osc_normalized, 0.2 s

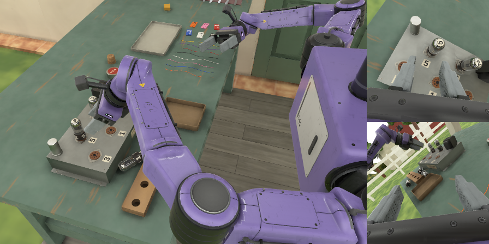R 376 -417 124, 60 79 -7, 71 -58 -41, 94. L 659 4 140, 63 -1 -77, 11 -99 10, 44. Camera 351 507 697, 10 -69 -72, -99 -14 0

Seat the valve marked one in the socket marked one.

[0.000, 0.000, 0.000, 0.000, 0.000, 0.000, -1.00, -0.076, 0.025, -0.008, -0.057, 0.168, 0.122, 0.19]
